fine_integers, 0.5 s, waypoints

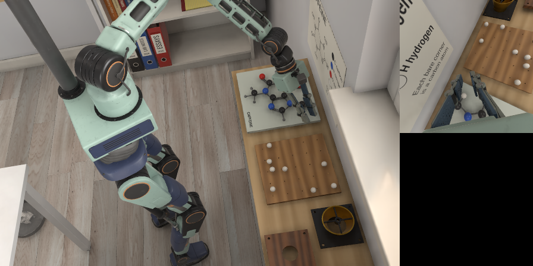R 564 -215 82, 14 -47 -87, -96 -28 0, 24. Base. Camera 30 -906 1260, 13 57 -81, 88 -44 -16
56417,-21509,8209,22165,-16685,5911,2403,0,0,0

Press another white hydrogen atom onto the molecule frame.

51167,-40166,7932,26788,-10894,6588,2402,-11,-14,1
